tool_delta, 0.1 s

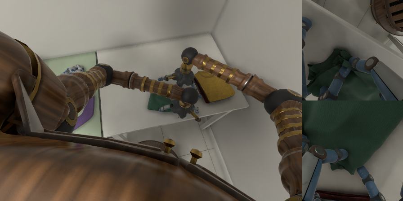R 185 830 452, -2 99 -12, 46 12 88, 37, tips 0 -29 179, 146 0 157, 0 28 178, -140 0 163. L 174 845 305, 2 99 12, -6 12 -99, 0, tips 0 2 177, 116 0 177, 0 -18 175, -115 0 177. Base. Camera 870, 0 91 41, 100 0 0

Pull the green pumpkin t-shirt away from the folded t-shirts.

R500501509500500500501i500500500m500500500r494500494 L500500500500500500499t500479484i500500500m500528482r500500500 B500500500
